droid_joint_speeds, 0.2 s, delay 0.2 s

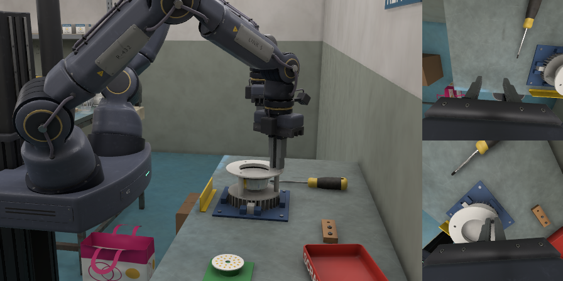R joints -22 54 9 78 -29 61 -9, 511 20 106, 1 0 -100, 81 -58 0, 8. L joints 13 24 11 101 -29 57 13, 453 273 142, 0 0 -100, -2 -100 0, 47. Torso joints 505. Base. Camera 543 -1013 415, -17 95 -24, 98 18 0

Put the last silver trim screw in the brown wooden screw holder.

[-0.01, -0.02, 0.01, -0.02, 0.01, 0.04, -0.01, 1.00, 0.00, 0.00, 0.00, 0.00, 0.00, 0.00, 0.00, 0.57, 0.000, 0.000, 0.000, 0.00]
